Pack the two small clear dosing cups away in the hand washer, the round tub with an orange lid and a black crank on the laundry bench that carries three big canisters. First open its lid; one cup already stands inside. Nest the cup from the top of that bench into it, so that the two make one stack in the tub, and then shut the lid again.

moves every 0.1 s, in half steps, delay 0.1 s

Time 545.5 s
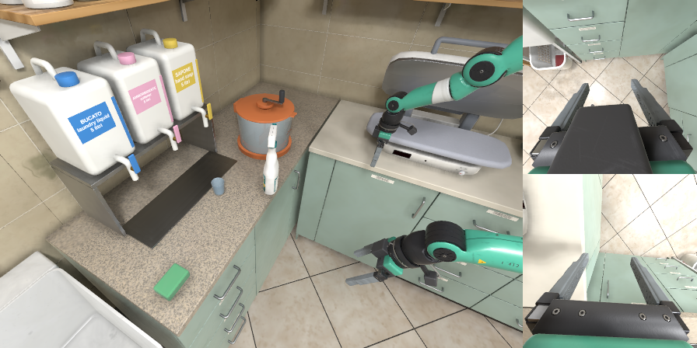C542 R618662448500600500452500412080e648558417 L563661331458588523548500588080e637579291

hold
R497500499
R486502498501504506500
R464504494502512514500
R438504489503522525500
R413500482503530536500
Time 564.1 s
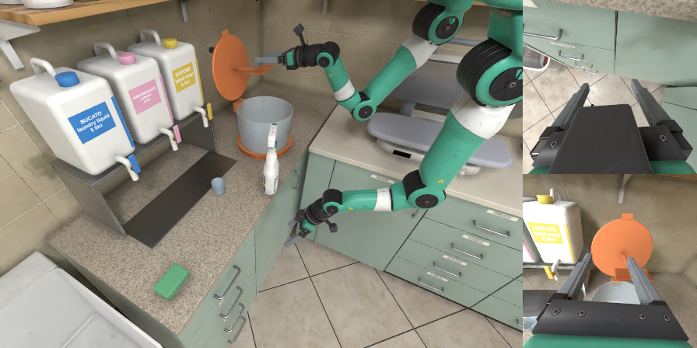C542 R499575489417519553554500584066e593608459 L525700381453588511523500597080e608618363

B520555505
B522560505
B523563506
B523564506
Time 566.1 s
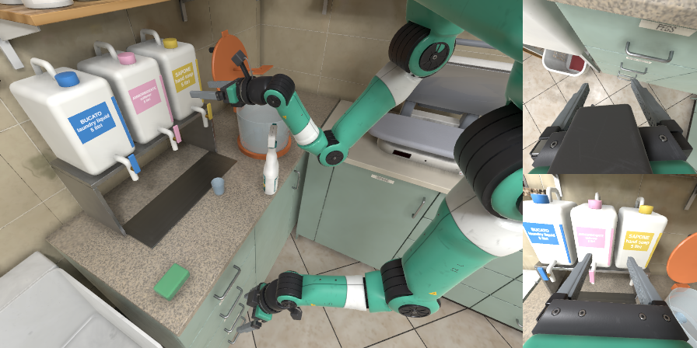C542 R457577422415520549550500586066e551608394 L488700315453588509518500598080e570618300

R503578500492504483503
R504602499487504479500
R504618499483506475500
R507628499482506473500
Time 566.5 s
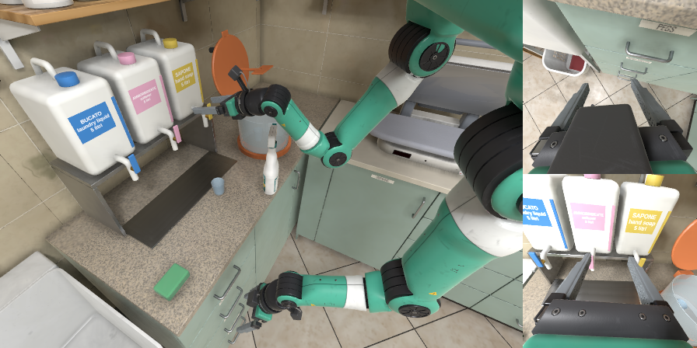C542 R458591422419532550552500585069e553609395 L488700315453588509518500598080e570618300

R507630499482506470500
R508630500482504470500
R508630500480504472500
R508630500480506472500
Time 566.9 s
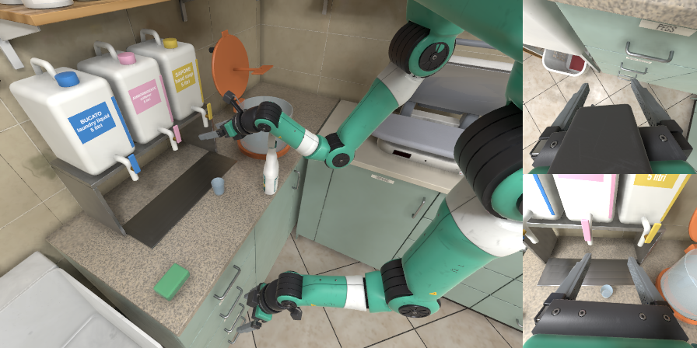C542 R459614422428551548555500583069e556611395 L488700315453588509518500598080e570618300

R508630500480506472503
R507628499480506472500
R510626499479504473500
R510614499480504475500
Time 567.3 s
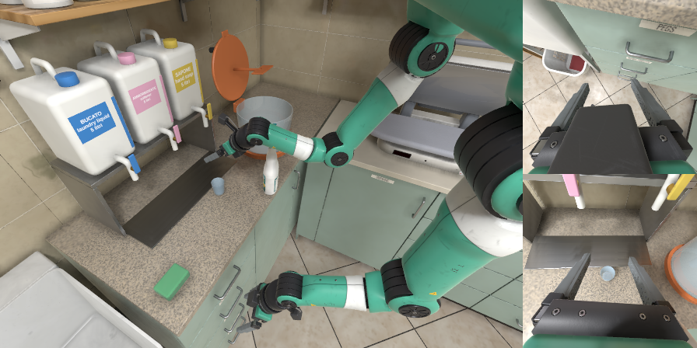C542 R460638422440568543558500581072e556610396 L488700315453588509518500598080e570618300

R510600499483502477500
R506574500489502483500
R504552501492502489500
R503528500
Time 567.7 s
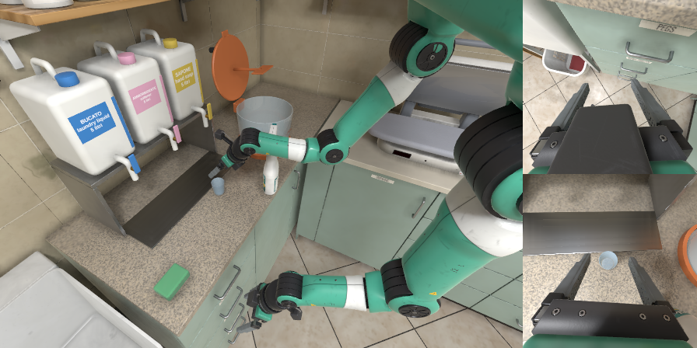C542 R462655422451578537560500580072e553609398 L488700315453588509518500598080e570618300

hold
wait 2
R500500500
R500502500
R497508503
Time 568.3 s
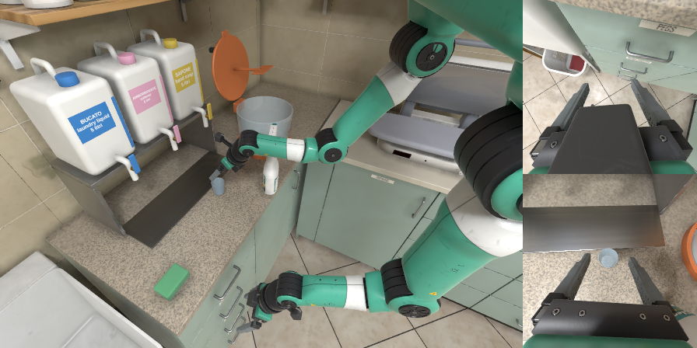C542 R462657422452580536560500580072e552608398 L488700315453588509518500598080e570618300

R493520504500500500497
R487536507
R484548510
R484556510
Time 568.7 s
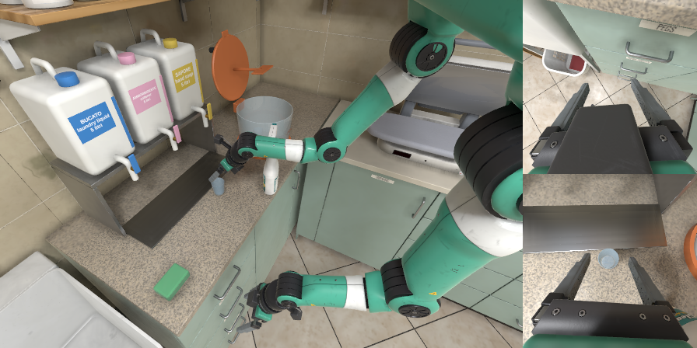C542 R461660423452580536560500580069e551608398 L488700315453588509518500598080e570618300

R487554507500500500497
R493546504
R496536501
R499528501
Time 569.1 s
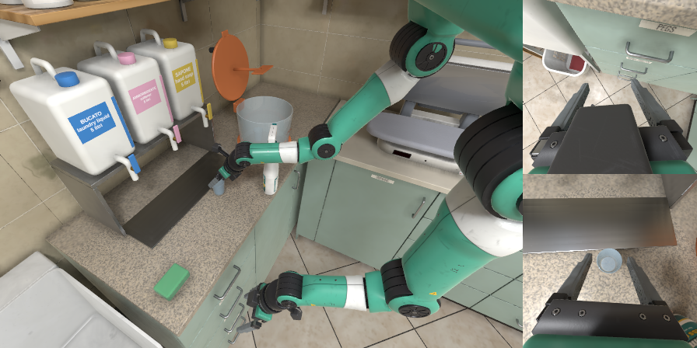C542 R458670424452580537560499580066e546605399 L488700315453588509518500598080e570618300

R499522501
R500514500
R500508500500500500497
R499502499499500501497
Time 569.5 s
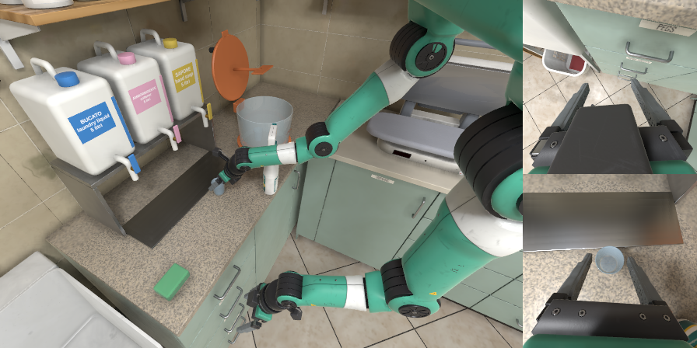C542 R458674425452580537560500580066e545604399 L488700315453588509518500598080e570618300

hold
R500500500500500500497
hold
R501500499500500500497
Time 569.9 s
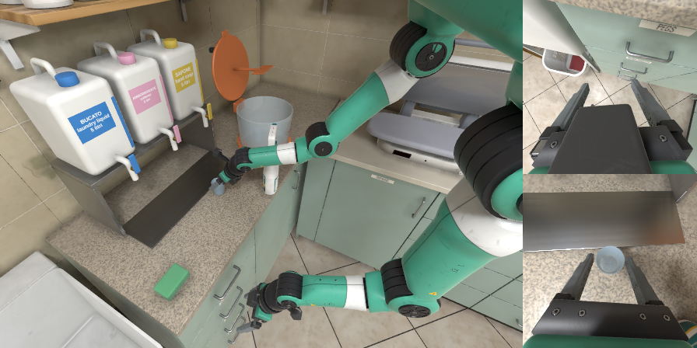C542 R458674424452580536560500580060e545604399 L488700315453588509518500598080e570618300

hold
R500500500499500499497
hold
R499500501500500500497
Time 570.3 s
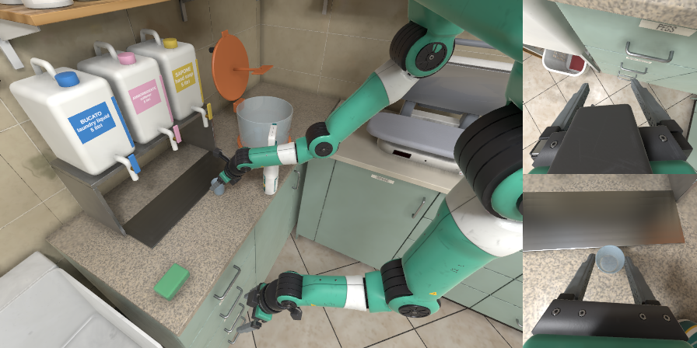C542 R458674424452580536560500580054e545604399 L488700315453588509518500598080e570618300

hold
R503500500500500500497
hold
hold
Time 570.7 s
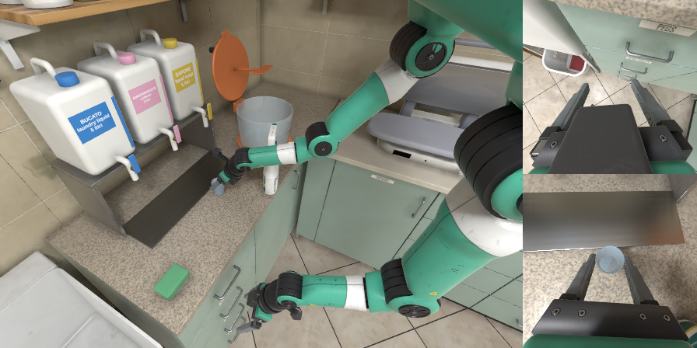C542 R458674424452580536560500580051e545604399 L488700315453588509518500598080e570618300

R500498500
R499490499
R497478497
R499456493501498501500
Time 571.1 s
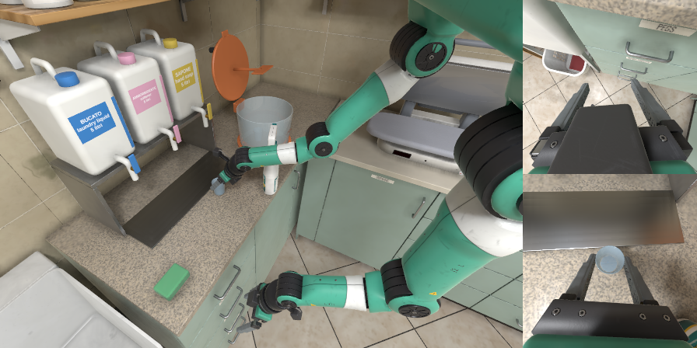C542 R458674424452580536560500580051e545604399 L488700315453588509518500598080e570618300

R500436486
R501410476503498503500
R500390469504500504500
R499376462506500506500
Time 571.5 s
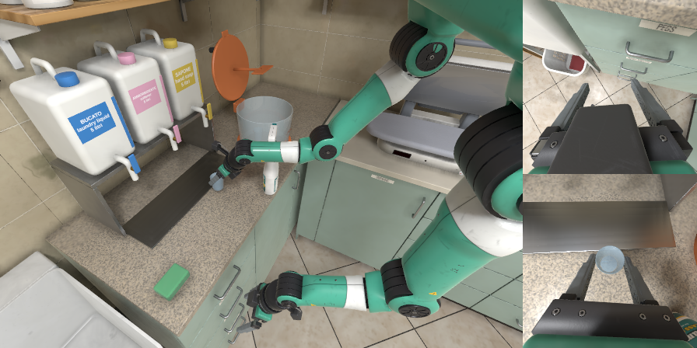C542 R458663422451579536560500580051e548606398 L488700315453588509518500598080e570618300

R500374458504498504500
R499372456504498504500
R499372456503498506500
R499374456504498507500
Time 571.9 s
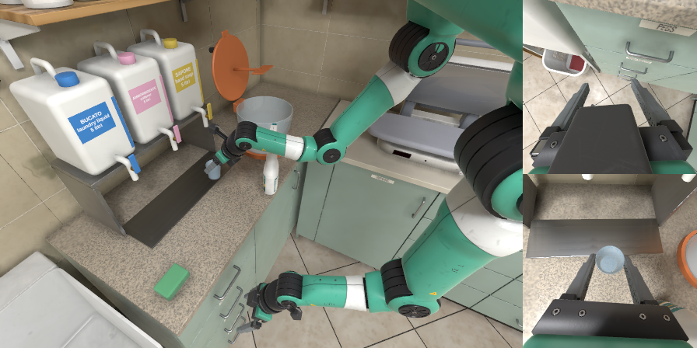C542 R458641415448577538559500581051e549607395 L488700315453588509518500598080e570618300

R500374455506498506500
R500374455506500506500
R499374453506500506500
R499382456504500504500
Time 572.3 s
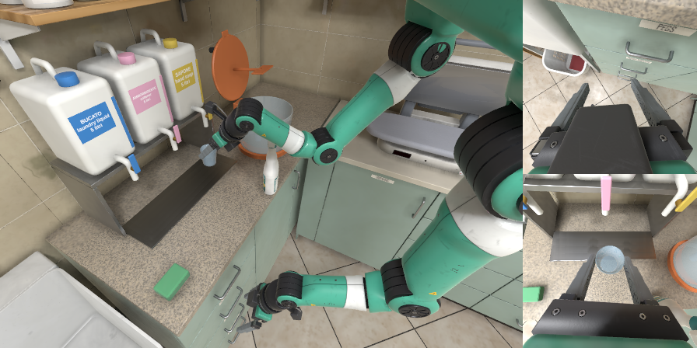C542 R459619407445574539557500582051e544603390 L488700315453588509518500598080e570618300

R499396462504498504500
R499420470
R499444479503500503500
R500470489
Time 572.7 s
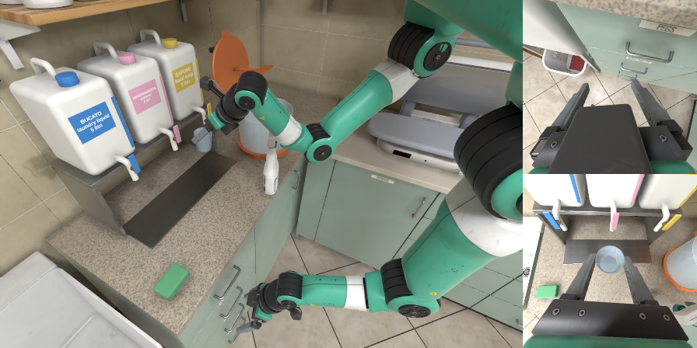C542 R458600400442571540557500582051e537596385 L488700315453588509518500598080e570618300

R500486494
hold
hold
hold
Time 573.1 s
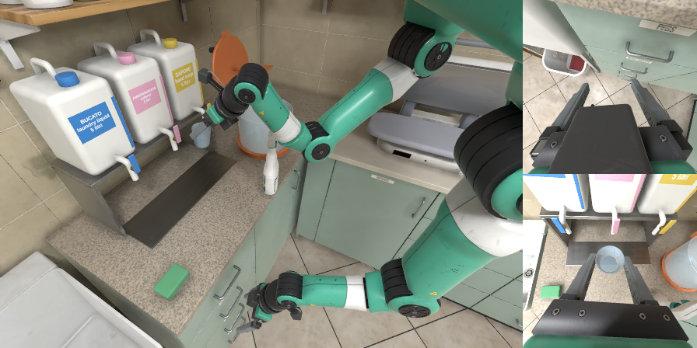C542 R459596398442570541557500582051e535594383 L488700315453588509518500598080e570618300

B500499500
B498494500
B495485499
B491474497
B488464496
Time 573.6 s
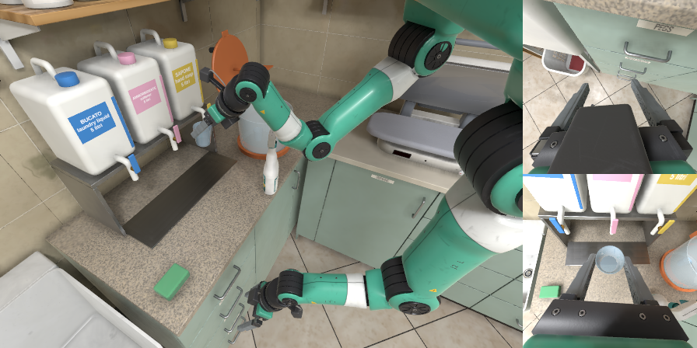C542 R460596400442570541557500582051e537594386 L489700317453588509519500598080e571618302

B485455496
B483447496
B481441495
B479437495
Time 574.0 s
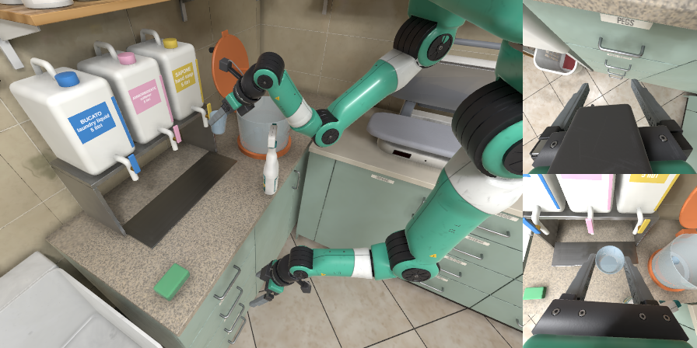C542 R470596419442570542558500581051e546594403 L498700335453588510520500598080e580618319

B478436494
B478436494
B479438494
B481441495
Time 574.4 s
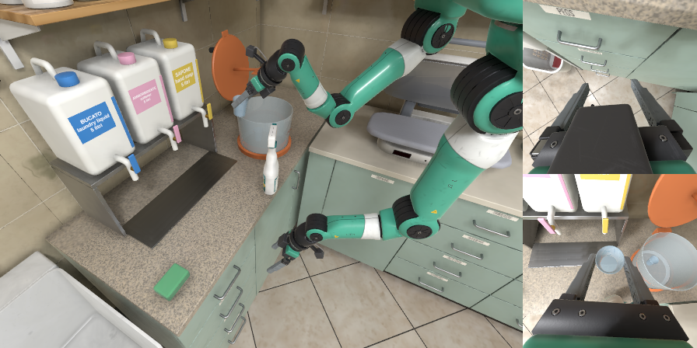C542 R485596446443570543559500580051e561594428 L512700362453588510521500598080e594618344

B483446496
R499500499 B485454496
B487463497
B491473498
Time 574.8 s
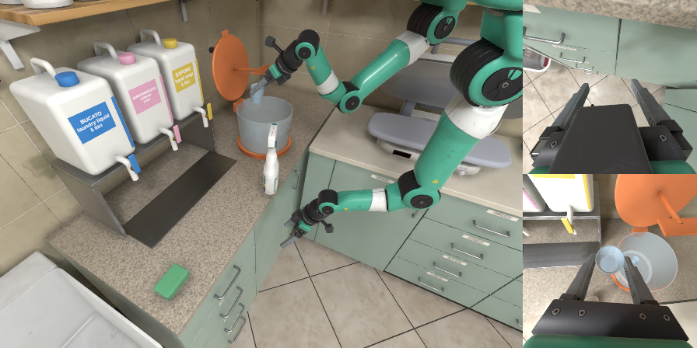C542 R498596468444570543560499580051e574594450 L524700384453588511523500597080e605618365

B495483499
hold
hold
hold
